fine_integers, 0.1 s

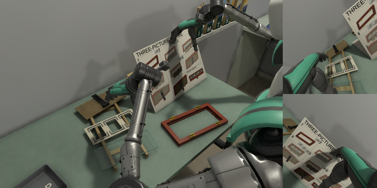R 490 -313 235, 0 1 -100, 100 0 0, 96, tips 15 -12 123, 21 106 124, 4 106 125, -12 107 122, -28 104 102. L 496 97 174, 1 0 -100, -99 16 -1, 96, tips 15 23 116, 21 -114 119, 4 -114 121, -13 -114 118, -28 -107 101. Base. Camera 102 569 743, 44 -63 -64, -82 -58 0
49039,-31277,23487,-22156,-22143,-139,9600,1503,-1208,12306,2110,10571,12422,396,10639,12530,-1247,10655,12165,-2816,10442,10219,49565,9663,17367,-20348,23814,-114,9600,1515,2330,11648,2095,-11369,11945,392,-11361,12080,-1259,-11448,11757,-2774,-10657,10075,0,0,0

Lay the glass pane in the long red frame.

49027,-31253,23492,-22159,-22145,-123,9600,1492,-1200,12307,2112,10562,12425,393,10631,12533,-1256,10666,12164,-2816,10434,10224,47393,11590,12738,-18543,25269,-242,9600,1513,1944,11848,2097,-10893,12223,388,-10889,12354,-1262,-10966,12014,-2790,-10557,10133,15,-21,-2
